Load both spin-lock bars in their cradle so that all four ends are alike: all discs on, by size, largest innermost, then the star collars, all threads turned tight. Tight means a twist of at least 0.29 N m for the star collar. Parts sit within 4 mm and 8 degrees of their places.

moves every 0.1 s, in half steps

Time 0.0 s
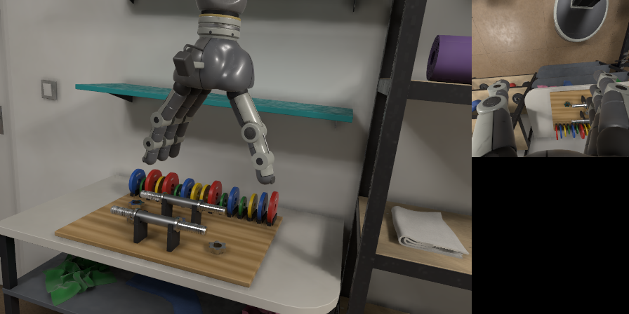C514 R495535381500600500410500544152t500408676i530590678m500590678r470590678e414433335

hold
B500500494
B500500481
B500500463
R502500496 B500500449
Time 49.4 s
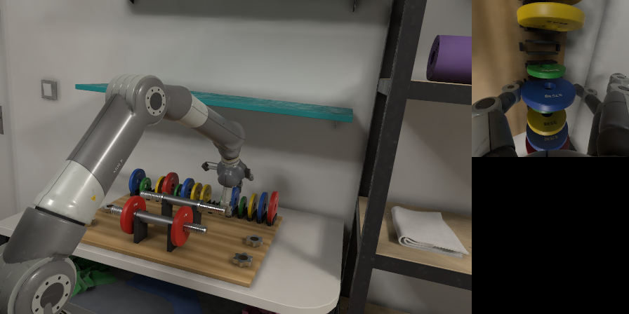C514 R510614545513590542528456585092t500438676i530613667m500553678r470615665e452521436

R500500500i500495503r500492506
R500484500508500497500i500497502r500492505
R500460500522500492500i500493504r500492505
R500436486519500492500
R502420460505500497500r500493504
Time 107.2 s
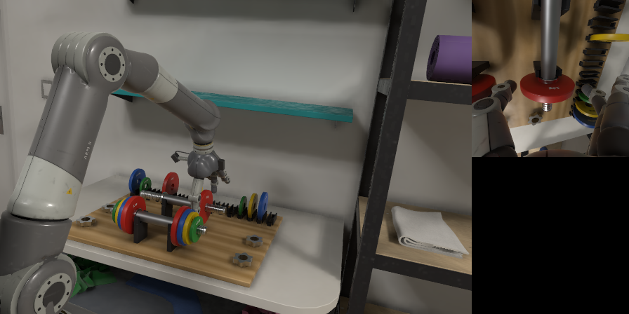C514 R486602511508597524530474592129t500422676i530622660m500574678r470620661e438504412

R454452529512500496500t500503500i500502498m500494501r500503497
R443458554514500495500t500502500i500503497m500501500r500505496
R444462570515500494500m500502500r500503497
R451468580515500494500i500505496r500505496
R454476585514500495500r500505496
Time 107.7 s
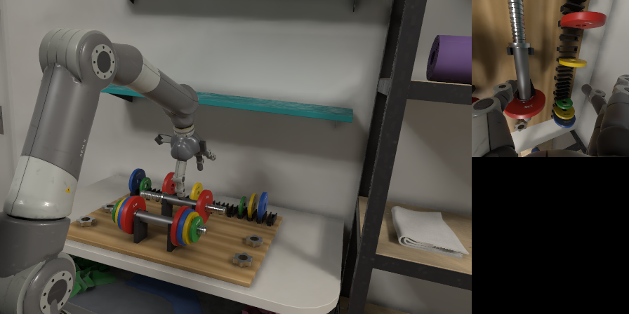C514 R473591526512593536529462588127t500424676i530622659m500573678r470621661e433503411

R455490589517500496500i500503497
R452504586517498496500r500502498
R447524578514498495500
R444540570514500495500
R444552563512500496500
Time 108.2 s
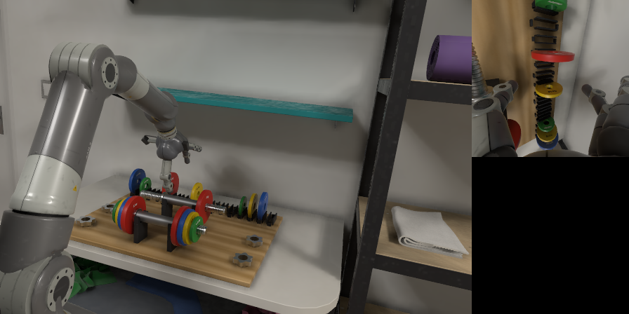C514 R457596551516586548527450582126t500424676i530625656m500574678r470624657e430508423

R448552555509500496500
R459544543508500497500
R469532529
R485516513
hold
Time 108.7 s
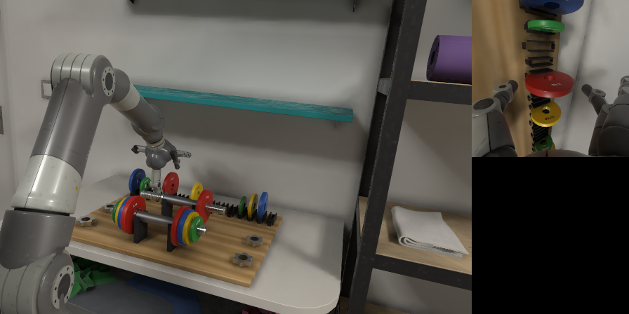C514 R449605560517584551527446580126t500424676i530625656m500574678r470624657e426513432

R502500499
hold
R501504502
R504516509497500502500
R508528519492500503500
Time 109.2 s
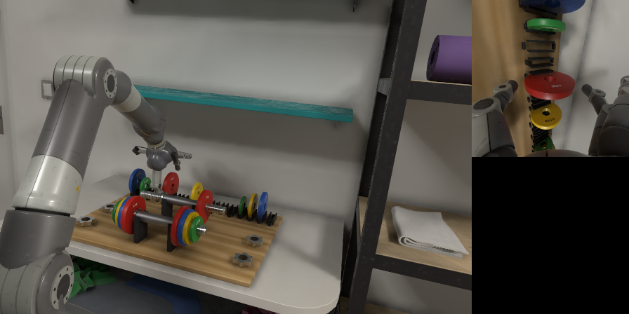C514 R449606561516585551527447580126t500424676i530625656m500574678r470624657e427514434

R508532522489500502500
R505526518491500504500t500504500m500496500
R504514512t500512500m500489500
R503508505498498501500m500489500
Rm500489500
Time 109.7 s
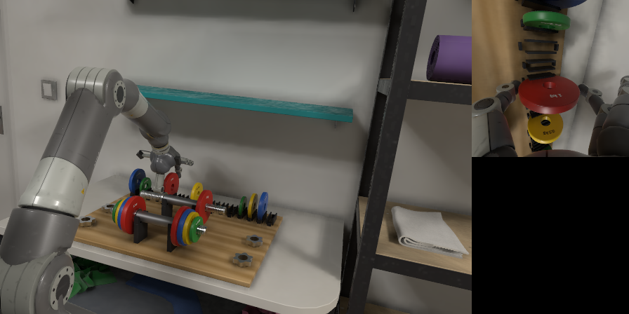C514 R450613565514588545527453584108t500432676i530625656m500564678r470624657e429520441

Rt500493500m500488500
R501498502t500495500m500499500
Rt500510501i500496503m500483500r500497503
Rt500526501i500493506m500464496r500493506
Rt500535499i500493506m500449490r500493506
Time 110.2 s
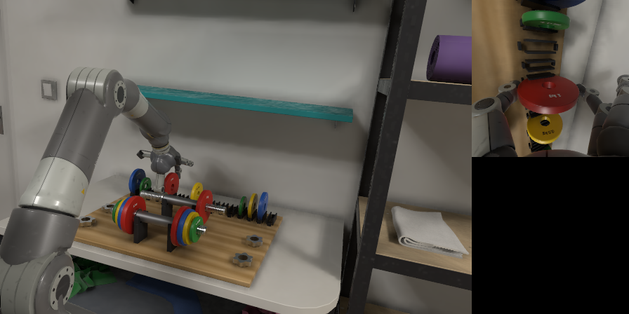C514 R451613565514588545527453584103t500432677i530620660m500558678r470620661e429520441

Ri500492506r500492506
Rt500537497i500492506m500446487r500492506
R499488498505500497500i500492506r500492506
R502466499514500495500i500492505r500492505
R498444497514500495500i500492505r500492505
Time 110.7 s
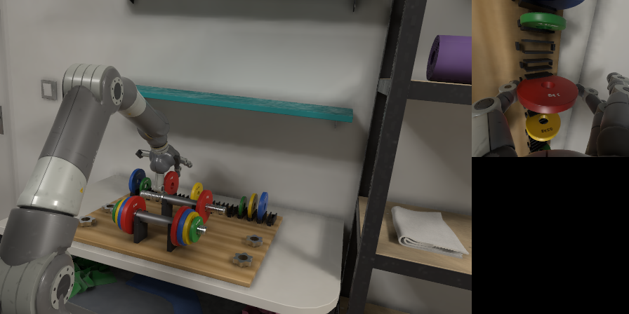C514 R450611565515586548526449582102t500431677i530610669m500557679r470609669e428518439

R488434489506502498500t500538497i500492505m500448487
R464446476494500502500i500492505r500494503
R441472463486500505500i500492504r500495503
R430492448482500505500
R430504437480500506500r500496502
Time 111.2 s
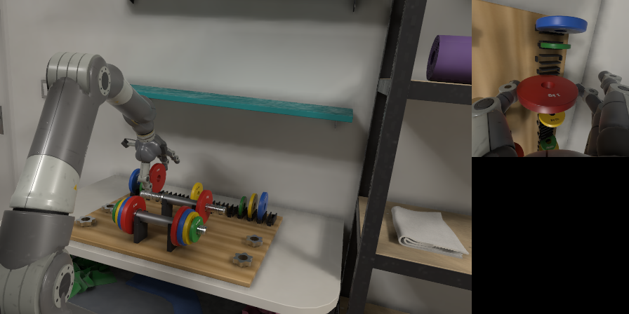C514 R437602555514590542528456586102t500431676i530597675m500557679r470601674e424513432

R440508427480500506500i500497501r500498501
R452510419480500506500
R464512420482500505500r500499500
R472512427483500507500
R489508442485500506500
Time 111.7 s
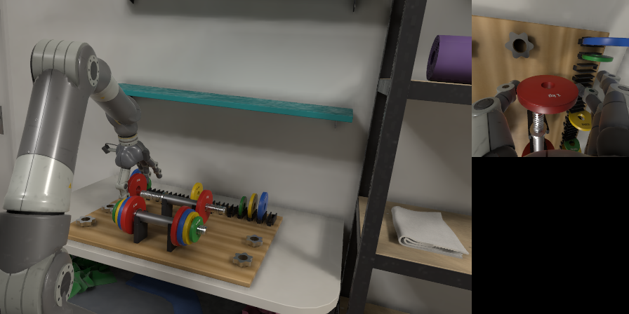C514 R426607536509596528530471591102t500431676i530595676m500557679r470598675e421508423

R511500463489500502500r500497501
R520496479494500502500
hold
hold
hold
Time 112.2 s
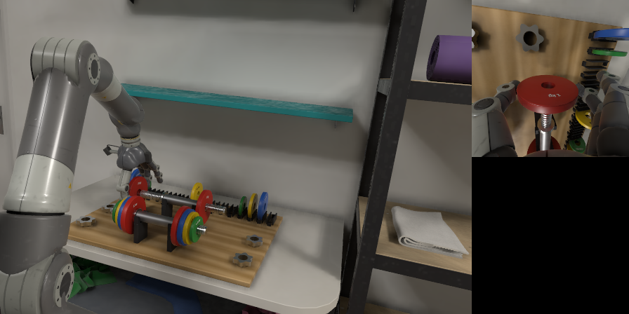C514 R428608531508597523530476592102t500431676i530595676m500557679r470595676e423507422

R502494499
hold
hold
R511494495
R520494491
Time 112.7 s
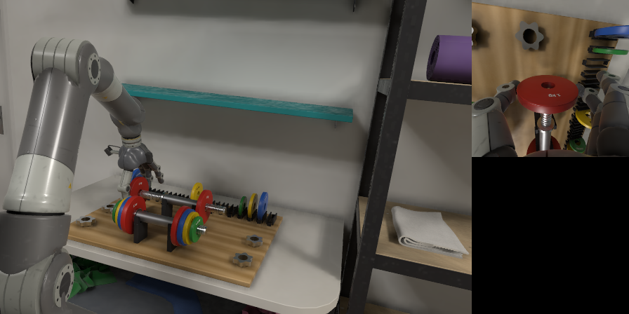C514 R430608531508597523530476592102t500431676i530595676m500557679r470595676e423507422

R526494489
R528494488
R539494486
R549494483
R552494481
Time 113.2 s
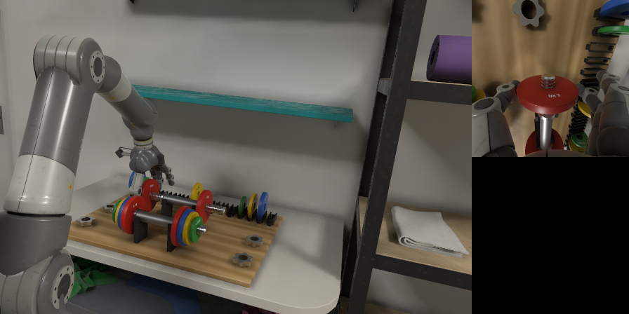C514 R441608527507597523530476592102t500431676i530595676m500557679r470595676e426506419

R552494481
R545494484
R534500489t500529499m500460493
R520500494t500510501m500486500
R512498496t500499500m500501500
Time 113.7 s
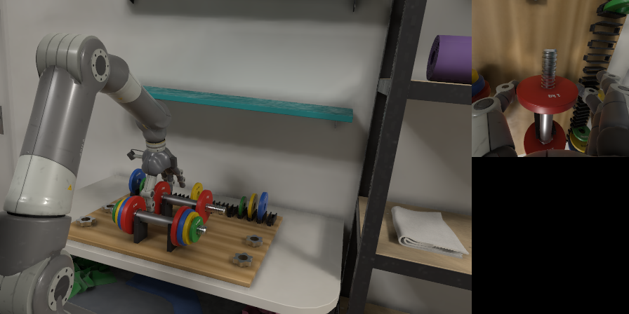C514 R450608524507597523530475592104t500430676i530595676m500557679r470595676e428505417

Rt500498500m500502500
Rt500498500m500503500
Rt500497500m500504500
Rt500492501i500514493m500514500r500514492
R499502498t500491500i500520489r500517491
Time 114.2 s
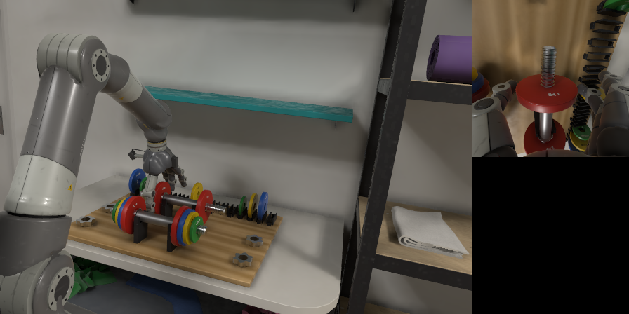C514 R451608524508597523530476592122t500422677i530602673m500567679r470602673e428505417

Rt500496500i500522486m500509499r500517490
Rt500502499i500515489r500515490
Rt500505499i500511492r500513490
hold
Rt500503500i500504497r500505496
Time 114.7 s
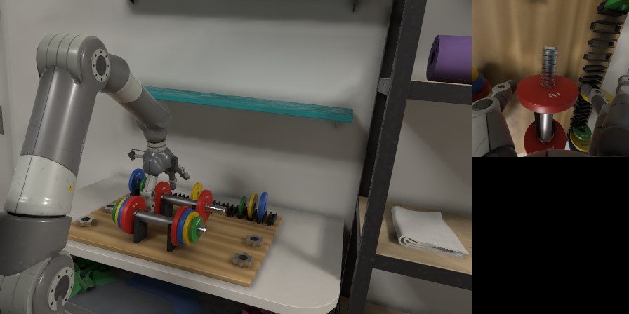C514 R450608524508597523530476592125t500424676i530623658m500573678r470623659e428505417

R496488498t500501500r500503498
R488466494
R470464502506500498500
R447482522514500495500r500501499
R436504544520500494500t500501500m500499500
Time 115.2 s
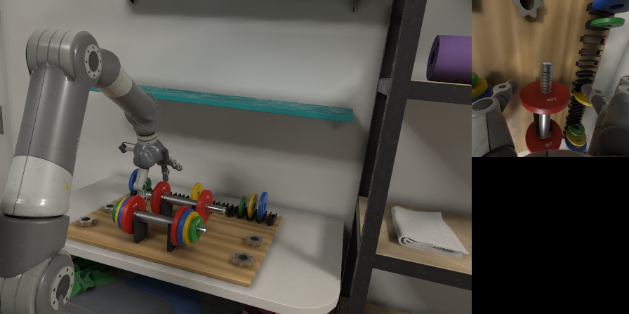C514 R442602527510595530529469590125t500425676i530625657m500573678r470623659e426504413

R433512565522500492500t500509502i500498501m500486502r500499500
R440512578520500494500t500503500i500500499m500497500r500502498
R445512586518500495500t500509501i500499500m500488501r500501499
R450508590518500495500t500518500i500495504m500474499r500499500
R450506590517500496500t500499500i500501500m500499500r500504497
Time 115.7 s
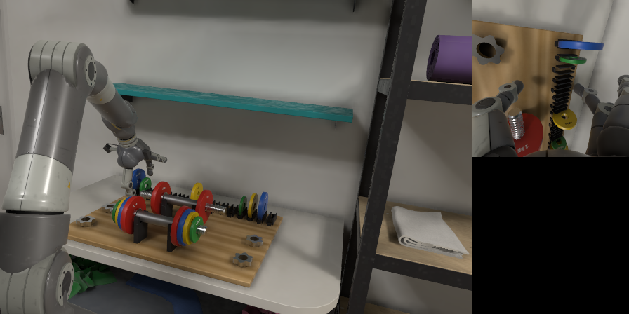C514 R426605550515588545528452583090t500438677i530621660m500551679r470618663e420509424

R452506589512500496500t500494499m500513499
R454504588512500496500i500503497r500507494
R458504577
R469502560506498498500i500501499
R483502539i500503497
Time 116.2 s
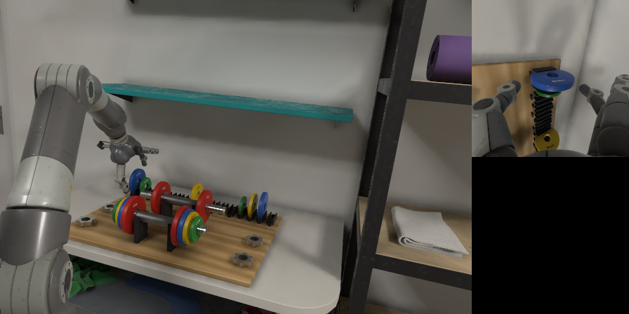C514 R415606570517585551526447580116t500430676i530621660m500569678r470624657e413519440

R493500515504500499500i500503497
Ri500505496
R500498500
hold
R502508506497500502500i500503497
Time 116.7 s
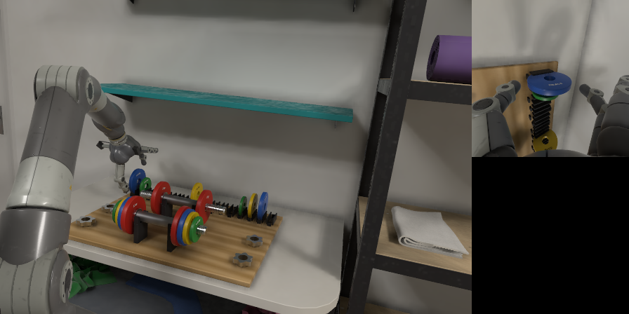C514 R414606571517584552526445579116t500429676i530624658m500569678r470625657e412520441

R506522515491500504500
R509532520486500505500
R509530520483500504500
R505520514488498504500t500508500i500502498m500492500
R504512509t500512500m500489500
